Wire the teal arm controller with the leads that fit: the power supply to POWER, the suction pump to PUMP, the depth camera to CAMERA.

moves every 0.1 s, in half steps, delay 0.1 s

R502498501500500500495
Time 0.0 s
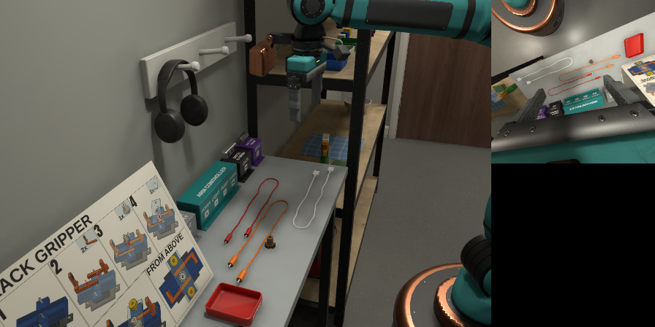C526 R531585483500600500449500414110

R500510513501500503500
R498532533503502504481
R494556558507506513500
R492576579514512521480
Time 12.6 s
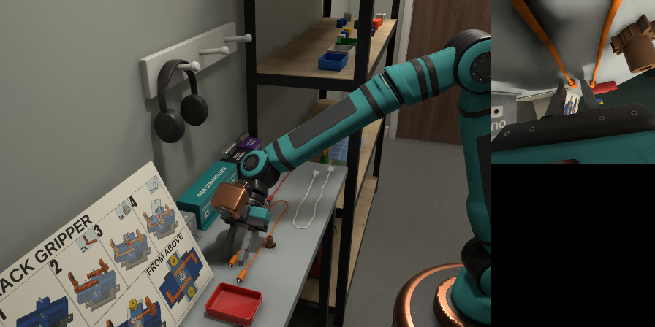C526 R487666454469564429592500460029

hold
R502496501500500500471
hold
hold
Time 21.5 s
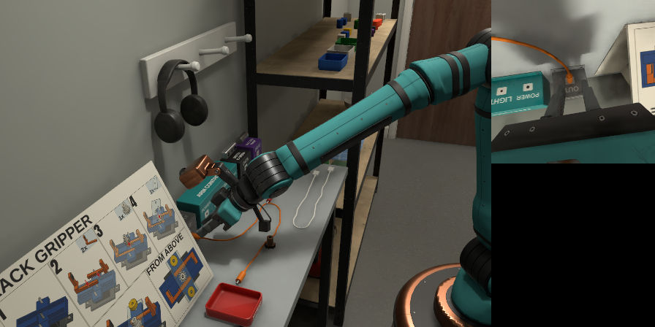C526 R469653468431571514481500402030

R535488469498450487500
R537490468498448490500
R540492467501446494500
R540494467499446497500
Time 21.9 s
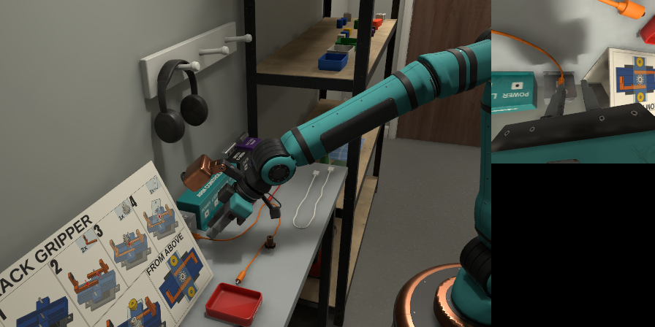C526 R474652463435576495508500400030

R540496467500448500500
R541496465500448500500
R543496466499448502500
R542496468497446501500
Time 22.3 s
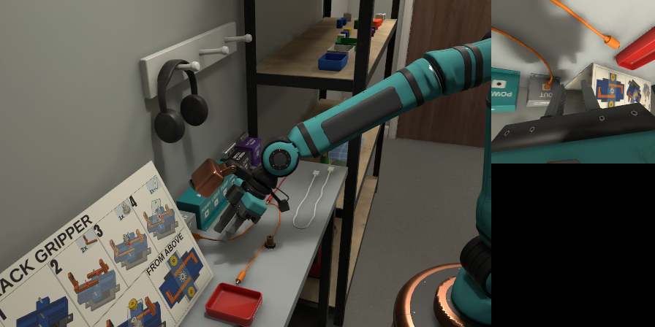C526 R480651457440577478536501407030

R542498468496446503500
R542498468496448503500
R543500466495448504500
R542502468495448504500
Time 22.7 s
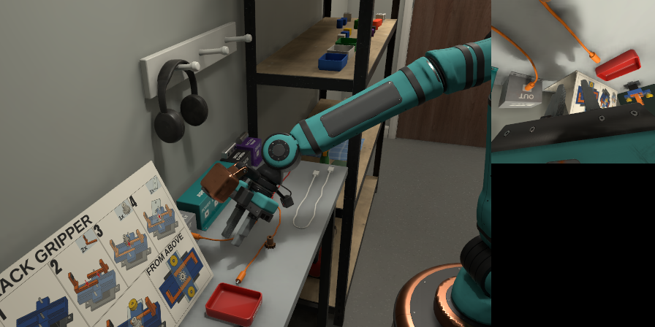C526 R487651452448575460561500421030

R539506469495448504500
R534514470494448503500
R528524469494448503500
R517536473494452503500
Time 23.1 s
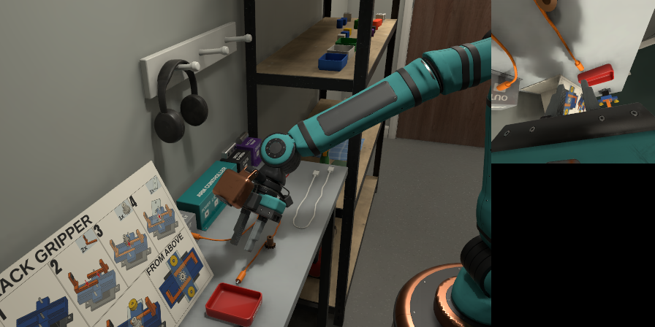C526 R492653447459573445580500441030

R508540477494460503500
R504530484495474502500
R502516492
R502504496498494499500
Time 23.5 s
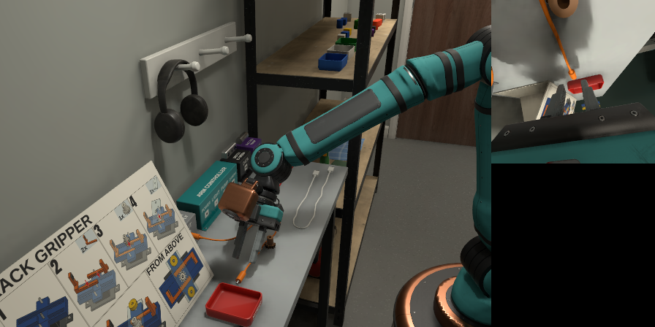C526 R493659444470571436591500458030

hold
hold
hold
hold
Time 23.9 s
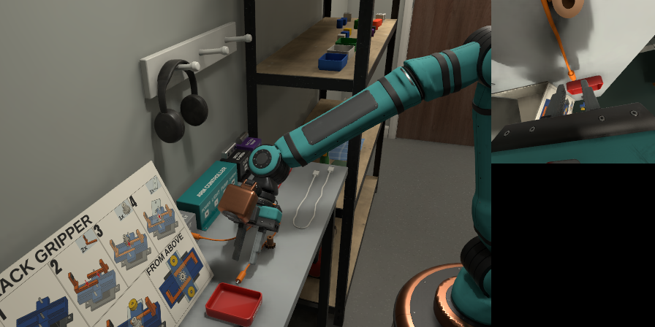C526 R493659443472571435592500460030

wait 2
R499508493
R497520485
R494530481
R494532481
R496526486
